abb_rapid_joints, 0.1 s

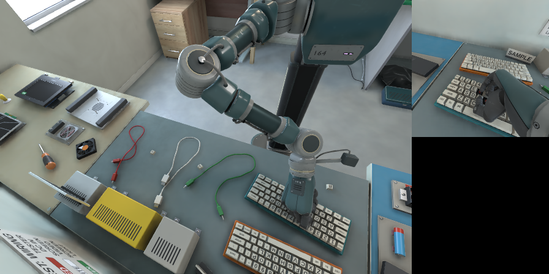R joints 91 33 -122 114 -156 59 -38, 540 -2 29, 17 43 -89, 94 -34 1, 5, tips 18 32 106, 18 61 109, 6 44 74, -10 40 66, -21 39 59. Torso joints 660. Base. Camera 727 -189 629, -55 -23 -80, -24 96 -12
MoveAbsJ [90.7,33.0,-121.8,114.0,-156.4,58.8,-38.4], vmax, fine, tool0;
g_MoveTo 5.0;
Set_thumb [17.6,32.4,106.5];
Set_index [18.1,61.0,108.6];
Set_middle [5.9,43.8,73.5];
Set_ring [-9.6,40.1,65.5];
Set_little [-21.4,38.8,59.4];
Set_torso [659.5];
Set_base [0.0,0.0,0.0];

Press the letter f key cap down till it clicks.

MoveAbsJ [90.2,32.7,-121.9,113.6,-158.4,59.6,-37.9], vmax, fine, tool0;
g_MoveTo 0.8;
Set_thumb [17.7,34.9,106.6];
Set_index [18.7,56.7,107.5];
Set_middle [5.8,44.0,73.7];
Set_ring [-9.6,40.1,65.7];
Set_little [-21.3,38.6,59.4];
